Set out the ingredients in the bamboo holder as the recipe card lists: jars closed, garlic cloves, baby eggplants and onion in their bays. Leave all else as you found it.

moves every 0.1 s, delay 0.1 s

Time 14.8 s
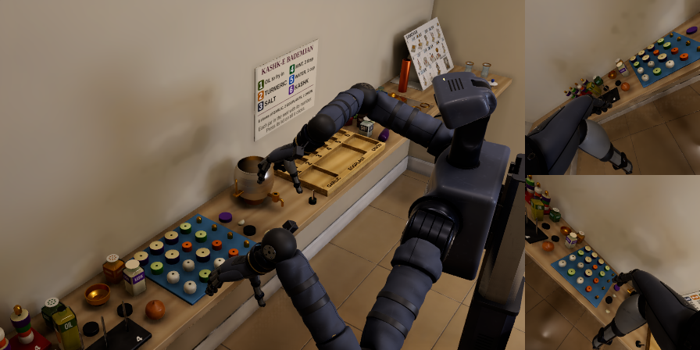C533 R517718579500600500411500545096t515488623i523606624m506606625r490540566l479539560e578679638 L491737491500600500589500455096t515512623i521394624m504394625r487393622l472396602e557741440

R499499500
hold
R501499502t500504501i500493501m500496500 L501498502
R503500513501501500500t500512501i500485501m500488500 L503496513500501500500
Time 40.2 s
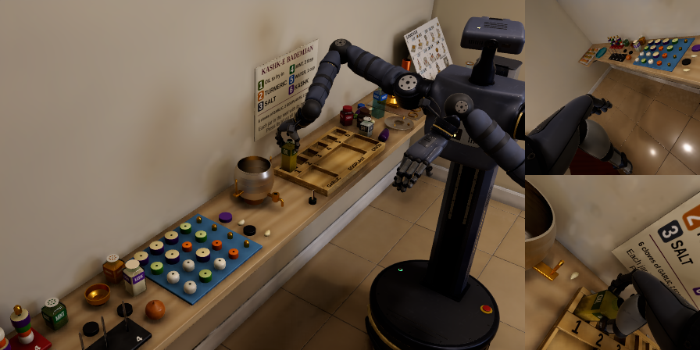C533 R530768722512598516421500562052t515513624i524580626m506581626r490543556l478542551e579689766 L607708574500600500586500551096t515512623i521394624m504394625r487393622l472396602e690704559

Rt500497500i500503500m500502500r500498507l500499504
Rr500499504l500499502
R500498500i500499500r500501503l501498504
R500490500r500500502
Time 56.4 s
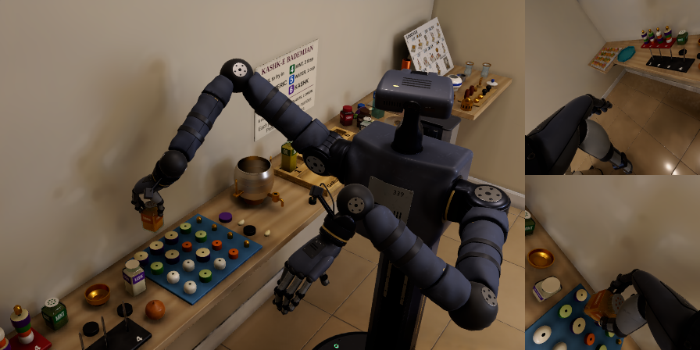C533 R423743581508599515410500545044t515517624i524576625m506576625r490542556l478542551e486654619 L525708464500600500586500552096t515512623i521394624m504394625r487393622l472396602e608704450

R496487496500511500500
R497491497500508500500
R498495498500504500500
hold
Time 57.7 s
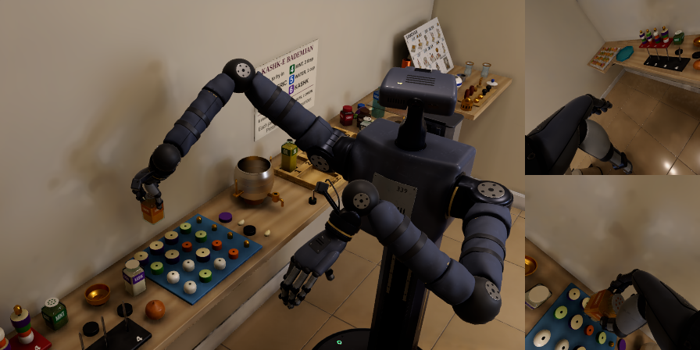C533 R425737585511598514420500560044t515517624i524576625m506576625r490542556l478542551e489653618 L529709469500600500586500552096t515512623i521394624m504394625r487393622l472396602e612704456

Rt504532491m500484496r499501499 B461500500
B457500500
B452500500
B448500500
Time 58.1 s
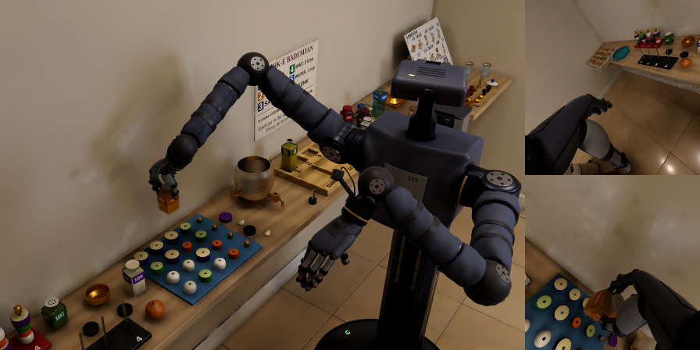C533 R436737598511598514420500560044t516517624i524576625m506575626r490543556l478542551e499653631 L539709483500600500586500552096t515512623i521394624m504394625r487393622l472396602e622704469

B444500500
B440500500
B437500500
B435500500
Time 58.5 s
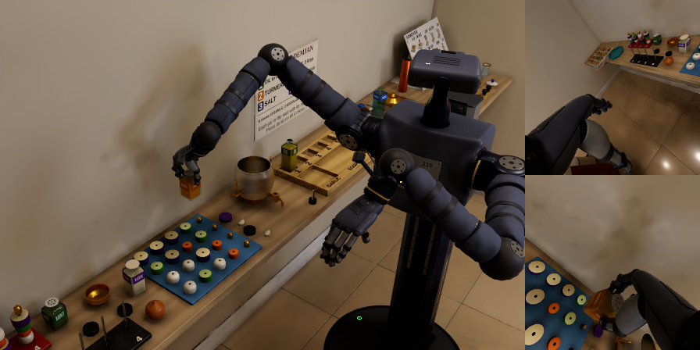C533 R451737618511598514420500560044t516517624i524576625m506575626r490543556l478542551e514653651 L554708503500600500586500552096t515512623i521394624m504394625r487393622l472396602e637704489

B433500500
B430500500
B429500500
B428500500
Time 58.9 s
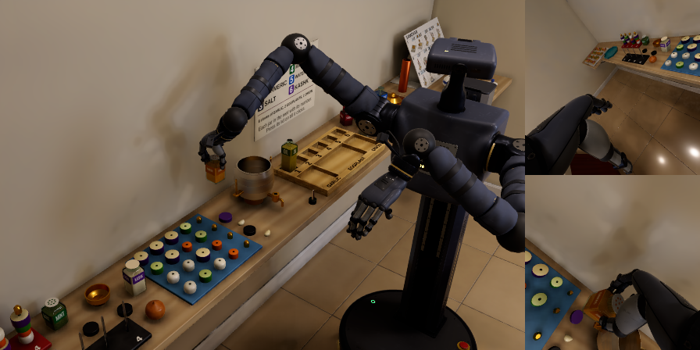C533 R469737642511598514420500560044t516517624i524576625m506575626r490543556l478542551e532653675 L572708527500600500586500552096t515512623i521394624m504394625r487393622l472396602e655704513

B428500500
B428500500
B429500500
B430500500
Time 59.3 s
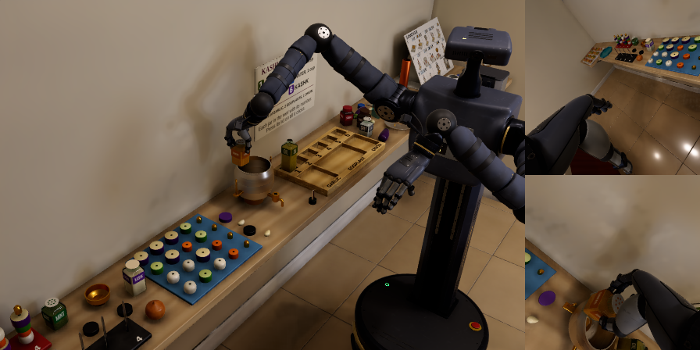C533 R488737667511598513420500560044t516517624i524576625m506575626r490543556l478542551e551653700 L592708552500600500586500552096t515512623i521394624m504394625r487393622l472396602e675704539

B431500500
B432500500
B435500500
B438500500
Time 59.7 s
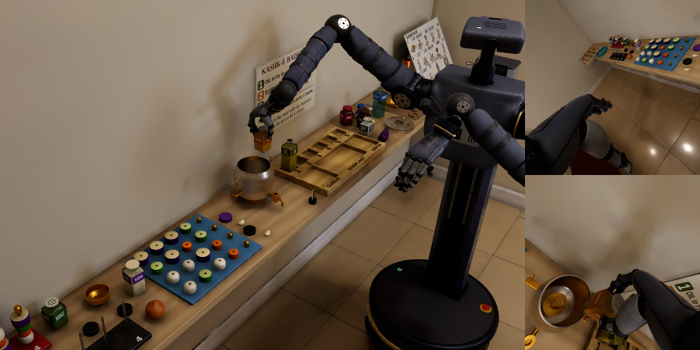C533 R507737692511598513420500560044t516517624i524576625m506575626r490543556l478542551e570653725 L611708577500600500586500552096t515512623i521394624m504394625r487393622l472396602e694704563

B442500500
B445500500
B449500500
B453500500
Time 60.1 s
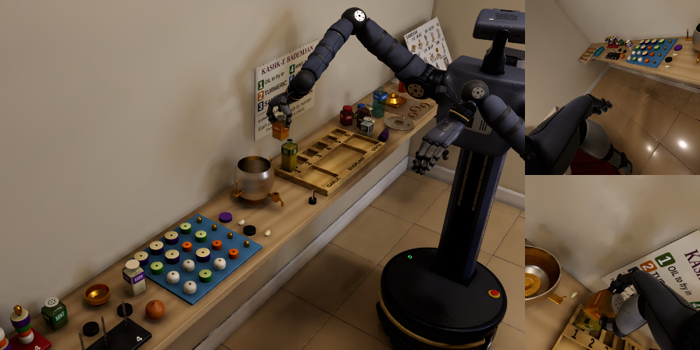C533 R523737713511599513420500560044t516517624i524576625m506575626r490543556l478542551e586653746 L626708598500600500586500552096t515512623i521394624m504394625r487393622l472396602e709704584

B458500500
B463500500
B468500500
Rt502532491 B473500500
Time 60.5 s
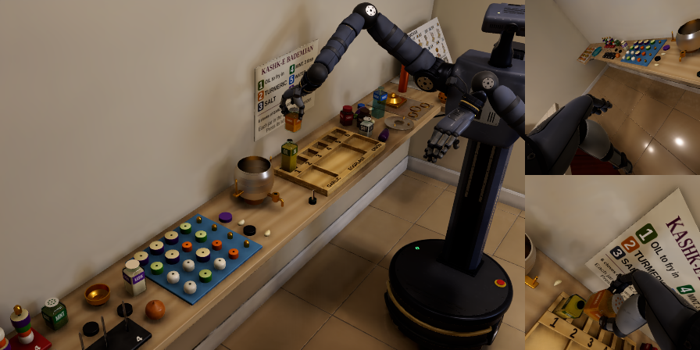C533 R535737729511599513420500560044t516517624i524576625m506575626r490543556l478542551e598653761 L638708614500600500586500552096t515512623i521394624m504394625r487393622l472396602e721704599

B479500500
B484500500
B490500500
hold
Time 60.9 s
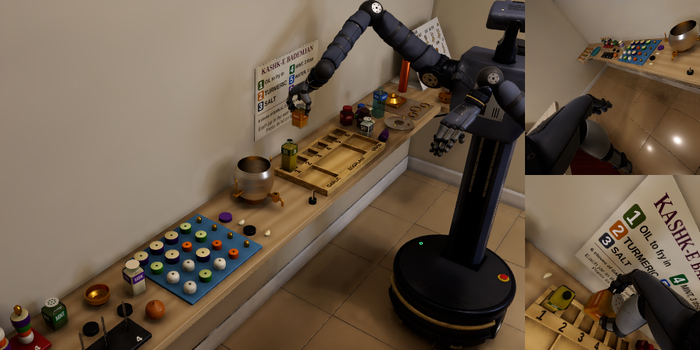C533 R541737737511599513420500560044t516517624i524576625m506575626r490543556l478542551e604653769 L644708622500600500586500552096t515512623i521394624m504394625r487393622l472396602e727704607

hold
hold
hold
hold
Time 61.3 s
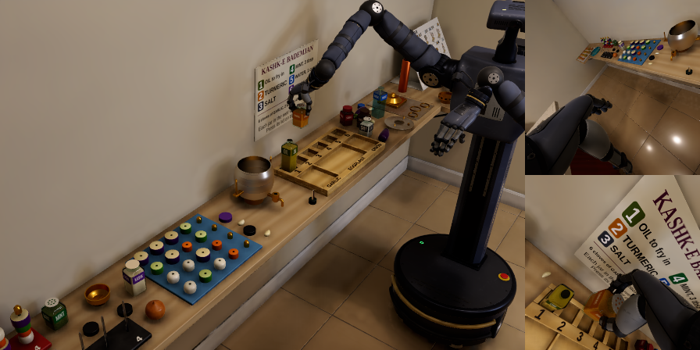C533 R541737737511598514420500560044t516517624i524576625m506575626r490543556l478542551e604653770 L644709622500600500586500552096t515512623i521394624m504394625r487393622l472396602e728704608

hold
hold
hold
R501512500
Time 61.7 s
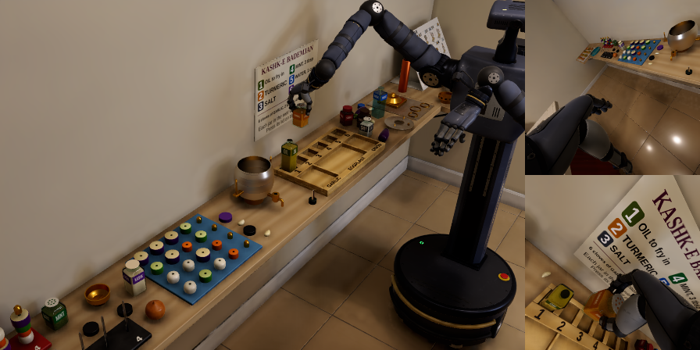C533 R541737737511599513420500560044t516517624i524576625m506575626r490543556l478542551e604653770 L645708622500600500586500552096t515512623i521394624m504394625r487393622l472396602e728704608

R502525501
R502536501
R502542501
R502545501
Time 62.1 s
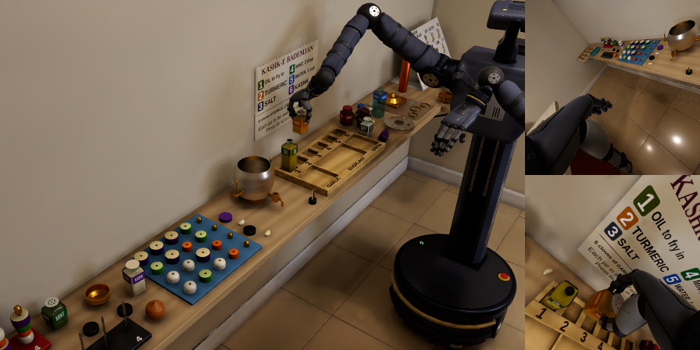C533 R541747737511598514420500560044t516517624i524576625m506575626r490543556l478542551e601656768 L645708622500600500586500552096t515512623i521394624m504394625r487393622l472396602e728704608

R502544500
R502540500500501500500
R502533501
R502522501
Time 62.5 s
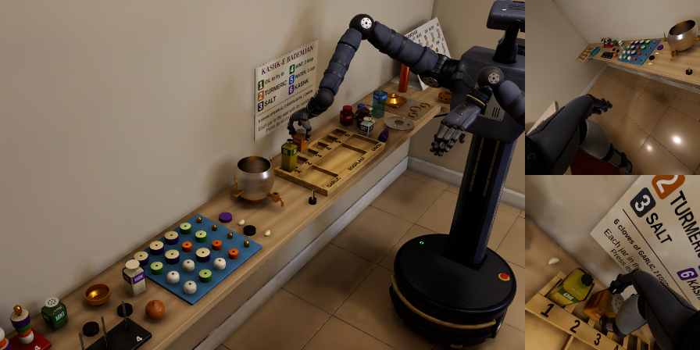C533 R542766738511598514421500561044t516517624i524576625m506575626r490543556l478542551e595665763 L644708622500600500586500552096t515512623i521394624m504394625r487393622l472396602e728704608

R501512501
R501506500
R501503500
hold
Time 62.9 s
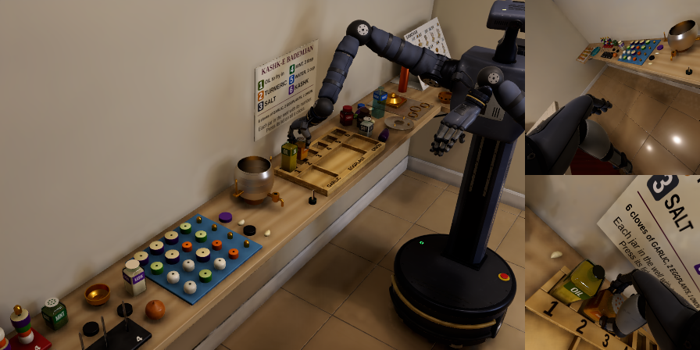C533 R543774738511598514421500561044t516517624i524576625m506575626r490543556l478542551e593669761 L644708622500600500586500552096t515512623i521394624m504394625r487393622l472396602e728704608

R500501499
hold
Rt501532491i498484497
hold
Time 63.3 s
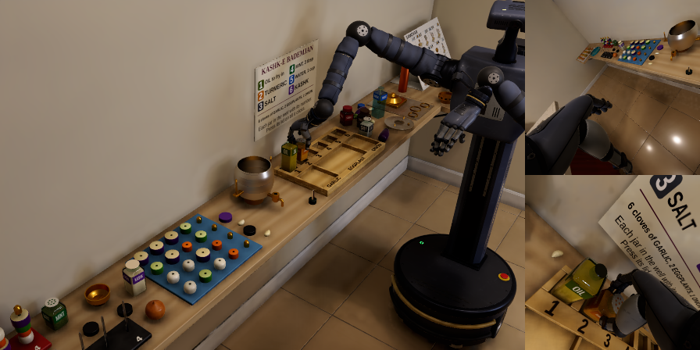C533 R543775738511598514421500561044t516517624i524576625m506575626r490543556l478542551e593669760 L644708622500600500586500552096t515512623i521394624m504394625r487393622l472396602e728704608

hold
R500500501502498500500
R499502501505495500500
R499504500505494499500
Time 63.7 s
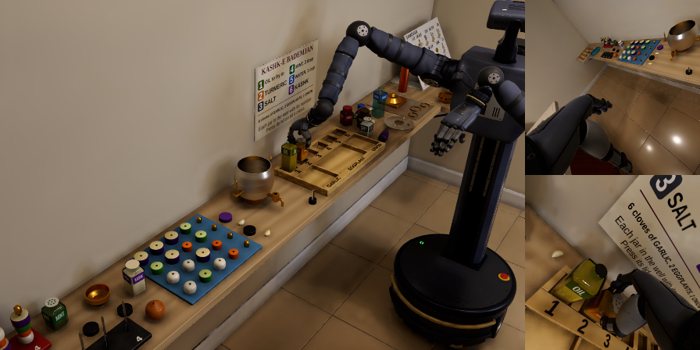C533 R542775738511598515420500560044t515517624i524576625m506576626r490543556l478542551e593669760 L645708622500600500586500552096t515512623i521394624m504394625r487393622l472396602e728704608

R500505500503497499500
R500505500
R500505500
R500505501
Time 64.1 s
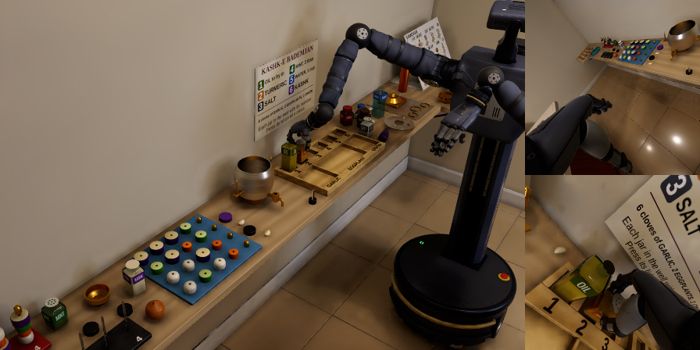C533 R542777738511597521417497556044t515517624i524576625m506576626r490543556l478542551e592671757 L644708622500600500586500552096t515512623i521394624m504394625r487393622l472396602e728704608

R500504500
R501505500
R501505501
R500505500
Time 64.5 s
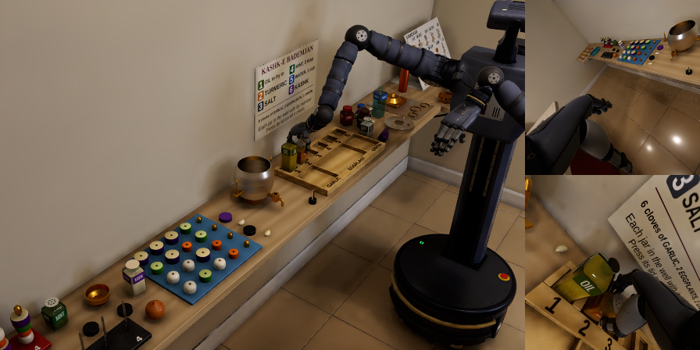C533 R542779738511597520417498556044t515517624i524576625m506576626r490543556l478542551e591672756 L645708622500600500586500552096t515512623i521394624m504394625r487393622l472396602e728704608

R500505500
R501505500
R501505500
R500506500
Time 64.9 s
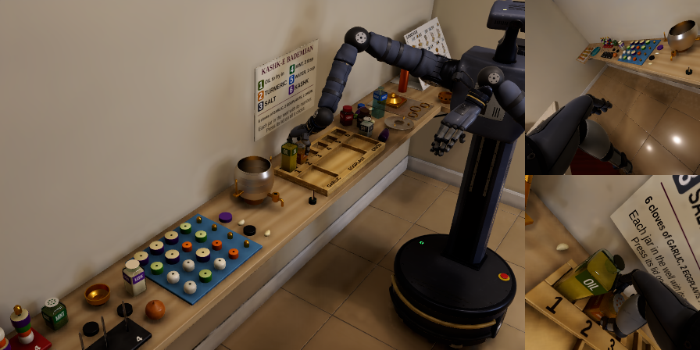C533 R542781738511597521417497556044t514517624i524576625m506576626r490543556l478542551e591673755 L645708622500600500586500552096t515512623i521394624m504394625r487393622l472396602e728704608

R500506500t504531491m499483494
R500500500
hold
hold
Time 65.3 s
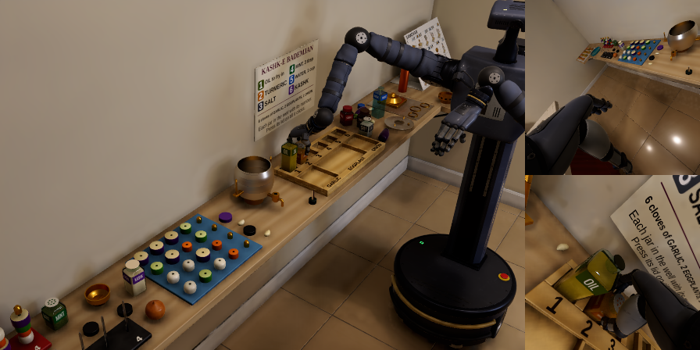C533 R542781738511597520417498556044t514517624i524576625m506576626r490543556l478542551e591674755 L645708622500600500586500552096t515512623i521394624m504394625r487393622l472396602e728704608

hold
hold
hold
R501501500t502517497i499492499m500491498
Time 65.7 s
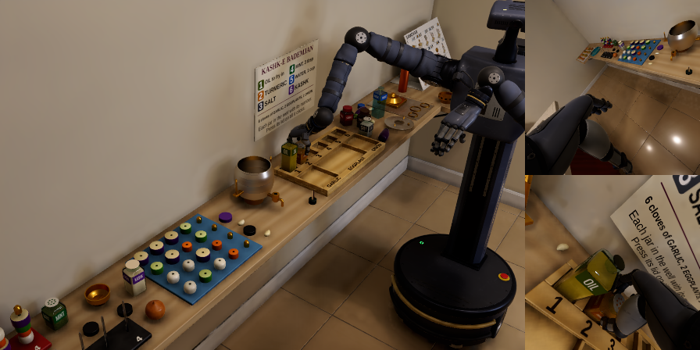C533 R542781738511597520417498556044t514517624i524576625m505576626r490543556l478542551e591673755 L645708622500600500586500552096t515512623i521394624m504394625r487393622l472396602e728704608

Rt501500500i500499500m500499500
Rt500499500i500501500m500501500
Rt500498500i500503500m500503500
Rt500497500i500504500m500504500
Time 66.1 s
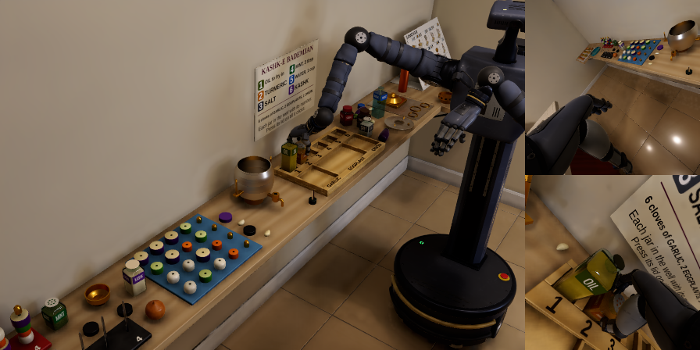C533 R542781738511597520417497556048t514515624i524578626m505578626r490543556l478542551e591673755 L645708622500600500586500552096t515512623i521394624m504394625r487393622l472396602e728704608

Rt500492500i500507500m500507500r500499502l500499501
Rm500506499r501497503l500499503
Rt501496500i500503500r500498506
Rm501501500r500499504l501499506
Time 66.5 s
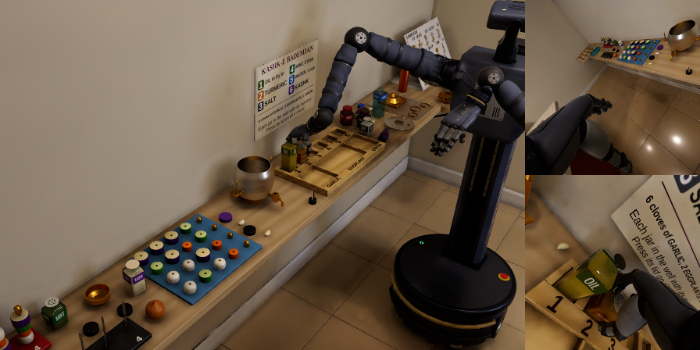C533 R542782738511597520417497556062t514508624i524585626m506585625r490541558l478541553e591674755 L645708622500600500586500552096t515512623i521394624m504394625r487393622l472396602e728704608

Rt501501500
R500495500r500500502l500500503
R500487500r500500502l500500502
R501477500t500499501i500501500m500501500r500500502
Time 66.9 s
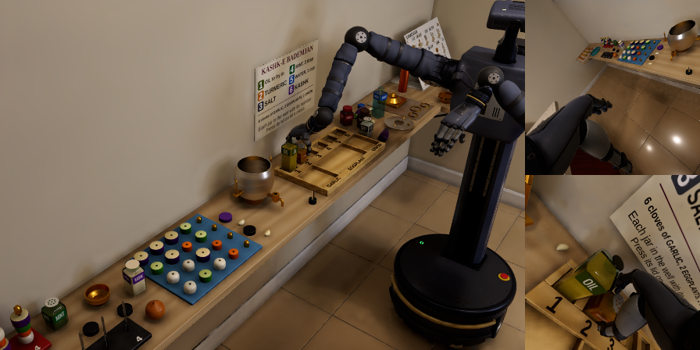C533 R542780738511597520417497556061t515508624i524585626m506585626r490540562l478540558e591673755 L644708622500600500586500552096t515512623i521394624m504394625r487393622l472396602e728704608

R502467500r500500502
R507469501499500501500t500499500r500500502l501499501
R515480502498501501500i500501500r500500502
R525491502497501501500
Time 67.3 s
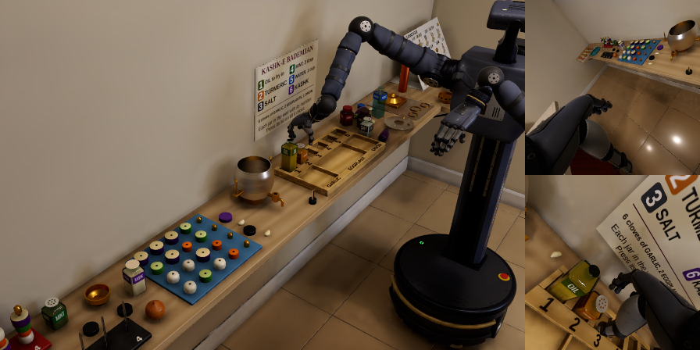C533 R544768738510598519417497556063t515507625i524586626m506586626r490540565l479539560e595665760 L645708622500600500586500552096t515512623i521394624m504394625r487393622l472396602e728704608

R536497503496502502500
R542500503495502503500
R542501503494502503500
R535501502495502502500
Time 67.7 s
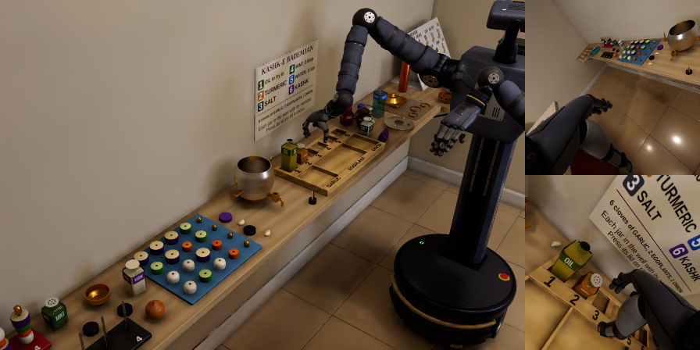C533 R560767739507599512419498558064t515507624i524586626m506586626r490540566l479539560e599660767 L645708622500600500586500552096t515512623i521394624m504394625r487393622l472396602e728704608

R525501502497501501500
R515501501
R506501500499500500500
hold
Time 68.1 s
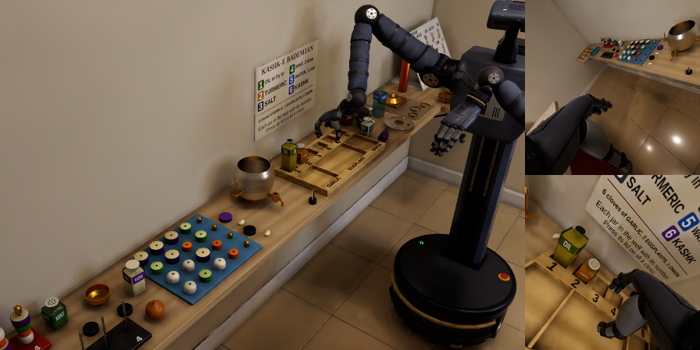C533 R570767740505600508420499559064t515507624i524586626m506586626r490540566l479539560e601658771 L645708622500600500586500552096t515512623i521394624m504394625r487393622l472396602e728704608

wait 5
R500500501
hold
hold
hold
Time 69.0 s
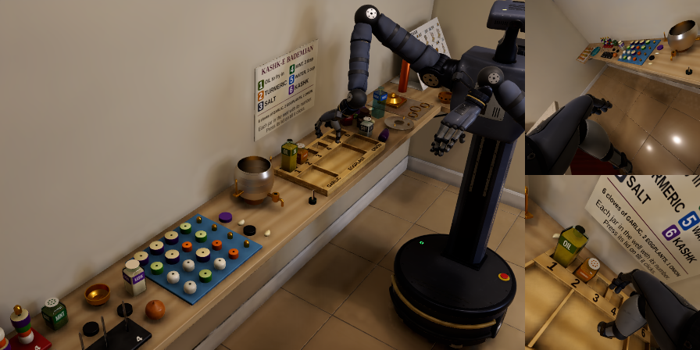C533 R570767740505600507420500559064t515507624i524586626m506586626r490540566l479539560e601658772 L645708622500600500586500552096t515512623i521394624m504394625r487393622l472396602e728704608

Re498506507
Re496518521
Re495529531
Re496533532
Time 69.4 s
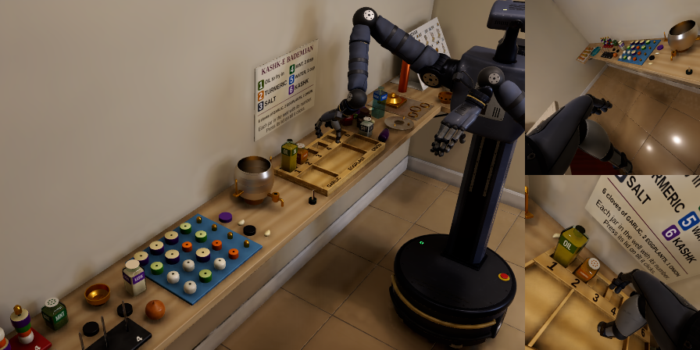C533 R570767740505600507420500559064t515507624i524586626m506586626r490540566l479539560e600661776 L645708622500600500586500552096t515512623i521394624m504394625r487393622l472396602e728704608

Re497535529
Re498539527
Re499540524
R500500500e501540522
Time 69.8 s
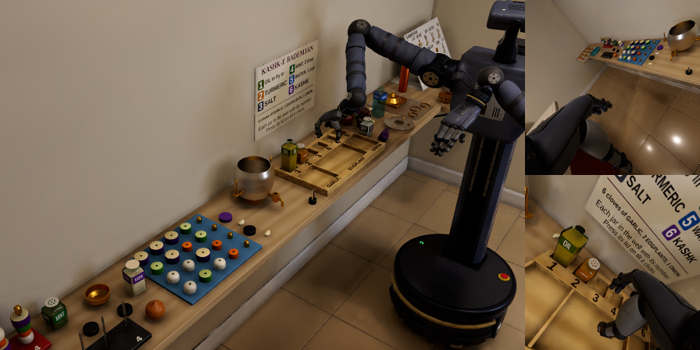C533 R570767740505600507419500559064t515507624i524586626m506586626r490540566l479539560e599677789 L645708622500600500586500552096t515512623i521394624m504394625r487393622l472396602e728704608

Re502541518
R500500501e503538514
R500500501500501500500e503530509
R501500500e502519505
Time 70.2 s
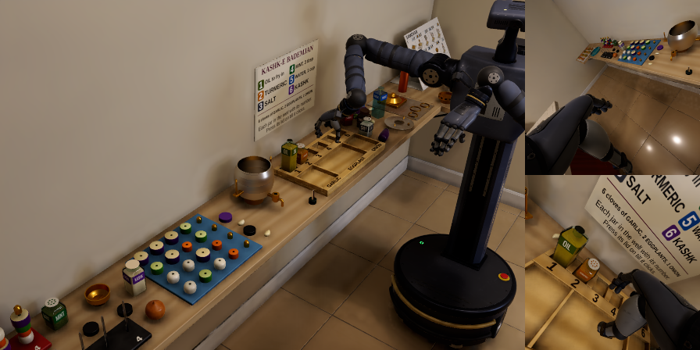C533 R570767740505600507420500559064t515507624i524586626m506586626r490540566l479539560e599694798 L644708622500600500586500552096t515512623i521394624m504394625r487393622l472396602e728704608

Re501512503
hold
hold
hold
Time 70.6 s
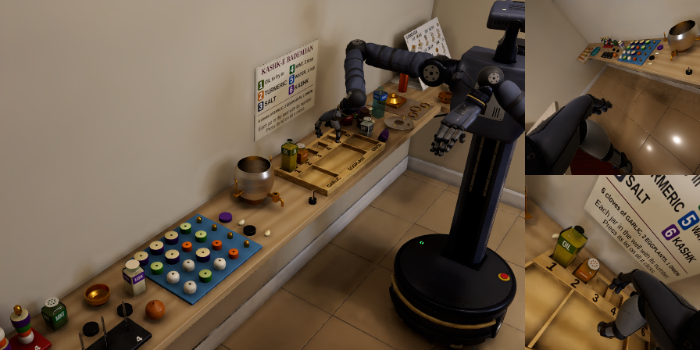C533 R570767740505600507420500560064t515507624i524586626m506586626r490540566l479539560e600700799 L645708622500600500586500552096t515512623i521394624m504394625r487393622l472396602e728704608

hold
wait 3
B497500500
B490500500
B479500499
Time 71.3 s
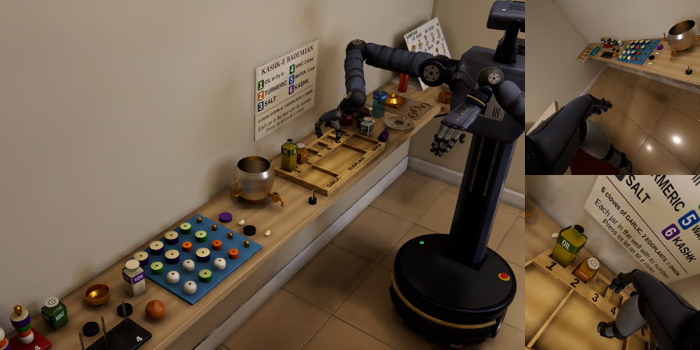C533 R570767741505600507420500560064t515507624i524586626m506586626r490540566l479539560e600700799 L645709622500600500586500552096t515512623i521394624m504394625r487393622l472396602e728704608

B468500499
B458500499
B450500499
B443500499
